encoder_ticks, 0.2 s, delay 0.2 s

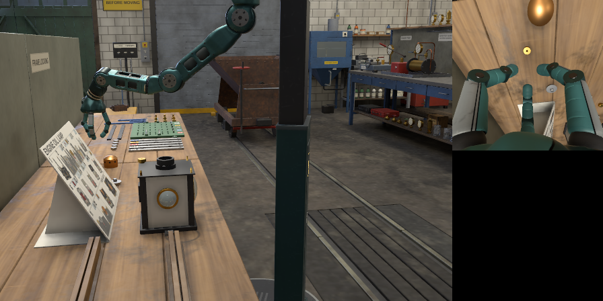R joints -7 44 56 -16 -63 -155, 670 49 160, 0 0 -100, -96 26 0, 36, tips 0 -26 152, 23 13 152, -23 13 152. Torso joints 786. Base. Camera -254 1669 517, 22 -95 -23, -97 -23 -1
1965,2552,2681,1866,1328,285,36,0,-26,152,23,13,152,-23,13,152,786,0,0,2048

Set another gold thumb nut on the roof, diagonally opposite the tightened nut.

1965,2553,2688,1867,1320,283,36,0,-26,152,23,13,152,-23,13,152,758,0,0,2048
